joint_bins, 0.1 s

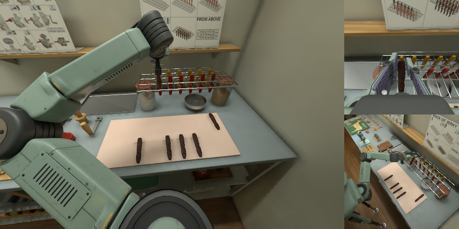R joints -61 108 57 115 112 80 121, 801 -3 307, 87 1 -49, 0 -100 -2, 19. Torso joints 561. Base. Head -6 43. Camera 238 -9 476, 73 -8 -68, -11 -99 0

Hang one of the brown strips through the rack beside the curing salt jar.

123 119 133 144 147 125 117 23 128 128 128 128 128 128
